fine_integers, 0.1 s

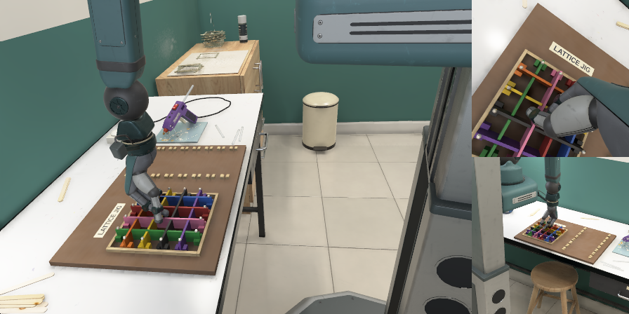R 414 151 802, -62 -3 -79, 79 2 -62, 0, tips 45 45 118, 21 46 121, 6 40 64. Base. Camera 38 565 1219, 39 -78 -50, -91 -40 -8
41366,15052,80247,-18139,-18715,6550,0,4474,4485,11810,2065,4613,12087,575,4026,6375,0,0,0

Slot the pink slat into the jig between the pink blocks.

41370,15063,81037,-18140,-18714,6552,0,4479,4469,11814,2070,4662,12007,578,4028,6365,-18,0,-1
